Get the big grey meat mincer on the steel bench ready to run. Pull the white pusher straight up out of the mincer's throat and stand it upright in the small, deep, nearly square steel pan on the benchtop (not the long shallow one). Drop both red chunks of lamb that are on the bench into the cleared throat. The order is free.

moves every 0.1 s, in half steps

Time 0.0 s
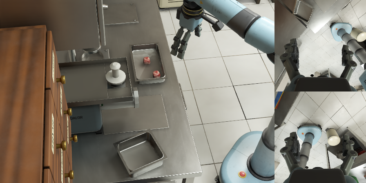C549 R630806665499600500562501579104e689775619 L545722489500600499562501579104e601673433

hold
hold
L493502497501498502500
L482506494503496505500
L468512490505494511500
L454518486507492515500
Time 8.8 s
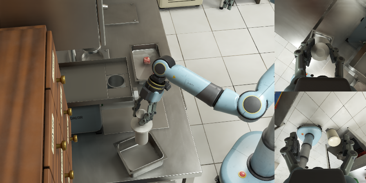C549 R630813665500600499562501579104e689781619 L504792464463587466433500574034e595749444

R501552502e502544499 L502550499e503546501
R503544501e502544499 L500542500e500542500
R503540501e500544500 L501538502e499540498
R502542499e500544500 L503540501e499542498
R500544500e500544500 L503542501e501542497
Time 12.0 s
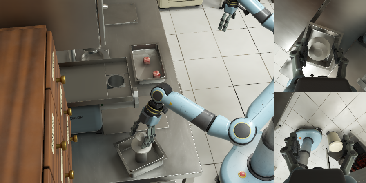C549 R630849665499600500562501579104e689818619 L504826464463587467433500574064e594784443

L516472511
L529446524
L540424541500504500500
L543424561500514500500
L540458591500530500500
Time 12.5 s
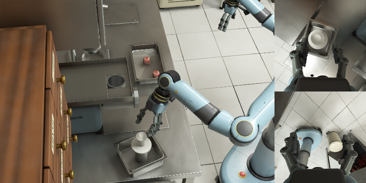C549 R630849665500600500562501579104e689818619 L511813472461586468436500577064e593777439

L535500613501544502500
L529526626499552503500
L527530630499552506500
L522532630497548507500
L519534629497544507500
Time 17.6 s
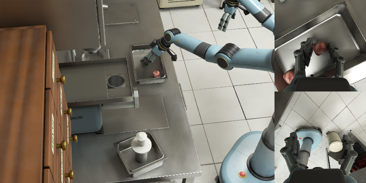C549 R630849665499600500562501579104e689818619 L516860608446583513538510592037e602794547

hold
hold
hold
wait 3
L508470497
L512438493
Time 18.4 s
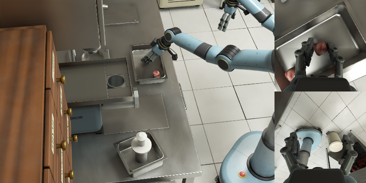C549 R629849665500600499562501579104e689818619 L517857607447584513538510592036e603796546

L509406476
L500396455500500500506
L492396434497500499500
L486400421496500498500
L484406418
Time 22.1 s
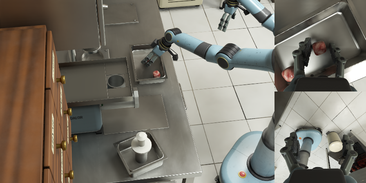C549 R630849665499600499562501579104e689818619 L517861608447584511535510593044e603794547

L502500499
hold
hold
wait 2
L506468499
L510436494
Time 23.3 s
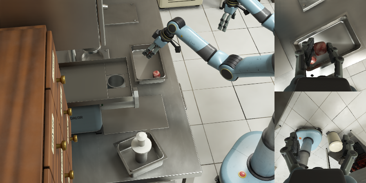C549 R630849665500600499562501579104e689818619 L517834596447584511536511593034e607805539

L482402415496500500500
L481402413
L478402412
L477404410498498501500
L474404410496500500500
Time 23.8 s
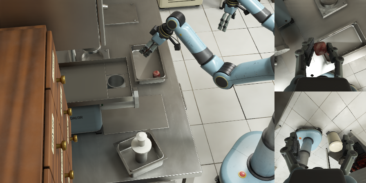C549 R630849665499600499562501579104e689818619 L513810574446584509536513593034e598804528

L472410406496500498500
L469416404496500493500
L458430399497500488500
L447444396497500483500
L436466396498500478500
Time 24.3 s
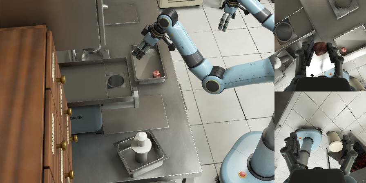C549 R630849665499600499562501579104e689818619 L503791549453588507537512592034e581792512

L426480400500502474500
L419484407502506473500
L416488414501510476500
L429512431501512483500
L445540449503510489500
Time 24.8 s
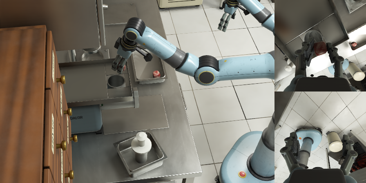C549 R630849665499600500562501579104e689818619 L484789526475596511545501589034e569767503

L469556472501506494500
L488552489
L500534500
hold
hold
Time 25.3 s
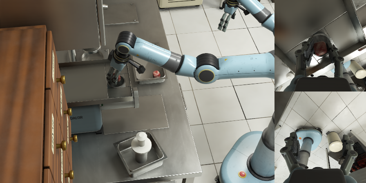C549 R630849665499600499562501579104e689818619 L480799522478597512547499588034e568765502

hold
L500500500500500500515
hold
hold
hold
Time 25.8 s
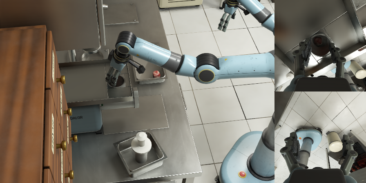C549 R630849665499600500562501579104e689818619 L480800523478597512547500588049e568765502

hold
hold
L503482501
L504452502498502501500
L514434519496512505500
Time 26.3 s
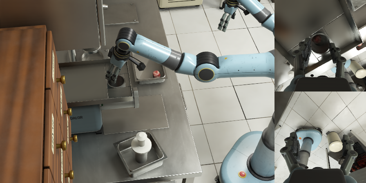C549 R629849665500600500562501579104e689818619 L480793523477597512548501588049e568763503

L534434547494528509500
L553458573489544512500
L562482591483554515500
L569502599481558514500
L572510601480558517500
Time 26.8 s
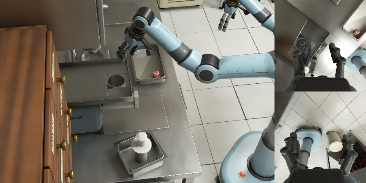C549 R630849665500600499562501579104e689818619 L494786544470595510578518559049e572774511

L571516599478558518500
L569528596477556519500
L566546586475556513500
L559572572472556504500
L552590557469556496500
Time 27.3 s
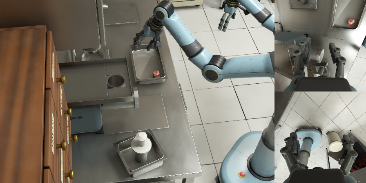C549 R630849665500600500562501579104e689818619 L510798566464593506593535508049e584790525

L550602549468554490500
L547604546468554487500
L546606544470554486500
L546608540472556485500
L545608538472556482500
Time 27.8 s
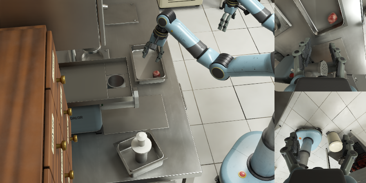C549 R630849665500600500562501579104e689818619 L522826577477597494587518455049e595797535

L541604536476552480500
L537594533478548480500
L531580528483540484500
L524562520487532487500
L517540513494520490500
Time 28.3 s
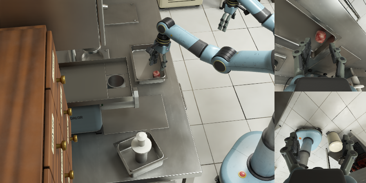C549 R630849665499600500562501579104e689818619 L530848584488598484566496425049e598794542

L508516505498510497500
hold
hold
hold
L496528498502498499500
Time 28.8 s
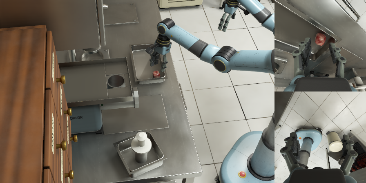C549 R630849665499600499562501579104e689818619 L530849585488598484564495423049e598794543

L493554493
L492562491
L493548493
L497526495
L501510497500500500500
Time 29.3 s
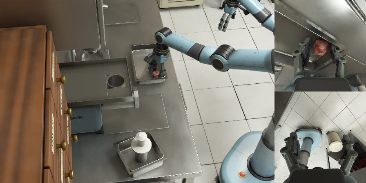C549 R630849665499600500562501579104e689818619 L529861583489598484565495424049e596791542

hold
hold
L500498500500500500482
hold
hold
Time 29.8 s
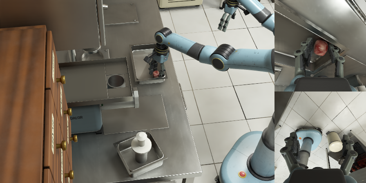C549 R630849665499600499562501579104e689818619 L529861583489598484565495424035e596791543

hold
hold
hold
L501466502
L501434502501500502500
L495404492503502505500
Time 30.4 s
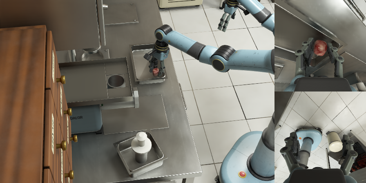C549 R629849665500600499562501579104e689818619 L528855583489598485565496424034e597793542

L484394475506504510500
L471388457510508515500
L463390445510510520500
L459392441509510522500
L457392439511510521500
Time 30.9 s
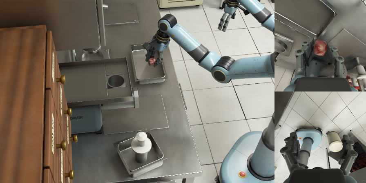C549 R630849665500600499562501579104e689818619 L521827573473596494559511420034e597801533

L456394438510508520500
L454394437507508519500
L452394438506508517500
L449398437504506514500
L443406432500504507500
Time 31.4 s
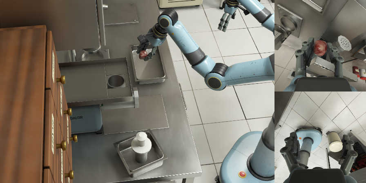C549 R630849665499600499562501579104e689818619 L510801557458591503550526417034e586796520

L439418425497504502500
L431438416490502495500
L425458410484500489500
L422476405481496484500
L422494405479496482500
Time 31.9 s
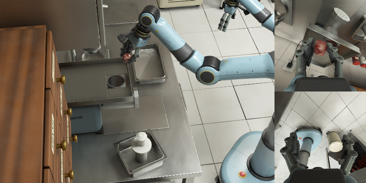C549 R630849665499600500562501579104e689818619 L491786535465593494551514415034e573776513

L437526421481496484500
L455552443485498488500
L478564472
L491556489496500500500
L499536498
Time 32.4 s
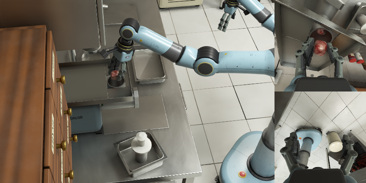C549 R630849665499600500562501579104e689818619 L481798522475595485553500415034e570765511

L501512502
hold
hold
L502500499500500500523
hold
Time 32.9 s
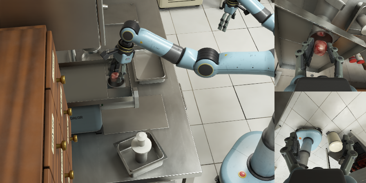C549 R630849665499600500562501579104e689818619 L481799523474595484553500415034e570766511

hold
hold
hold
hold
L500494500
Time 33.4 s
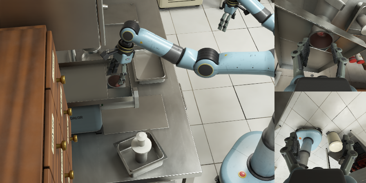C549 R630849665500600500562501579104e689818619 L481799523474595484553500415057e570767511

L501466502
L506438501499500503500
L517422501498500513500
L532426502498502523500
L544444503497502530500
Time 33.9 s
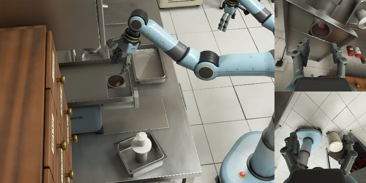C549 R630849665500600499562501579104e689818619 L485784523463591483552505414057e571769511

L550462504496502535500
L552476503496502535500
L552480503496502535500
L553480505496502535500
L553480505495502534500
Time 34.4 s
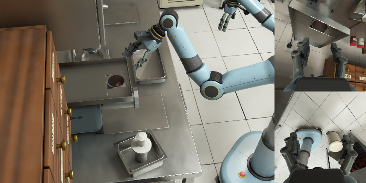C549 R630849665500600499562501579104e689818619 L498777525435574481546518413057e579791504

L535486504496500524500
L514494500
hold
hold
hold
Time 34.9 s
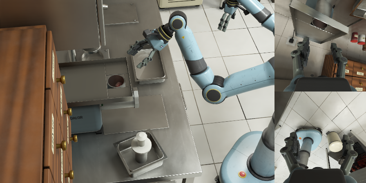C549 R629849665500600500562501579104e689818619 L501776525430569480545520413057e582796502

hold
hold
hold
hold
hold
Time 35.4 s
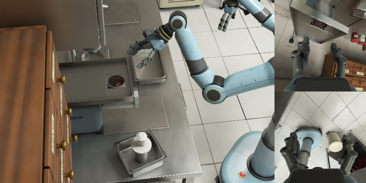C549 R630849665499600500562501579104e689818619 L502776525430569480545520413057e582796503

hold
hold
hold
hold
hold
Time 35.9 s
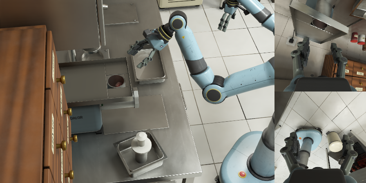C549 R630849665499600499562501579104e689818619 L502776525430569480545520413057e582796503

done
